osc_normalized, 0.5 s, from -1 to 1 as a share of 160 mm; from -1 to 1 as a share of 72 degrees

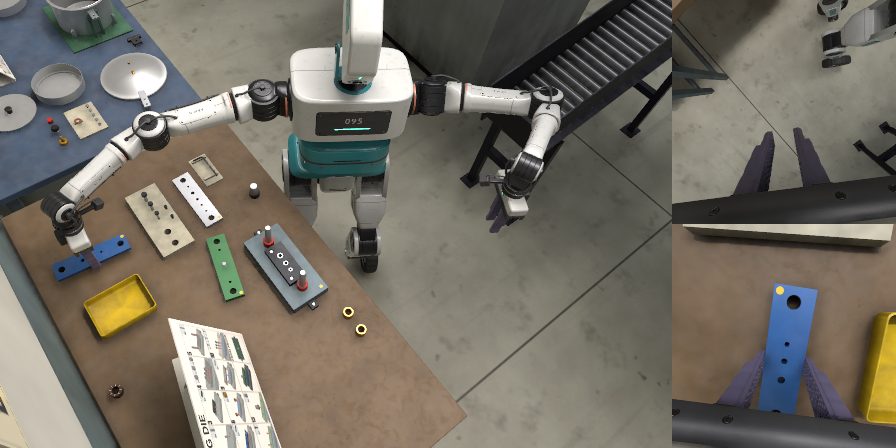R 352 -753 24, -1 0 -100, 89 45 -1, 56. L 401 379 182, 0 0 -100, -100 -1 0, 29. Base. Camera 1131 -226 1453, -51 11 -86, 10 99 7

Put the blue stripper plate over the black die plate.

[0.000, -0.003, 0.100, 0.000, 0.000, 0.000, 0.32, 0.000, 0.000, 0.000, 0.000, 0.000, 0.000, 0.54, 0.000, 0.000, 0.000]
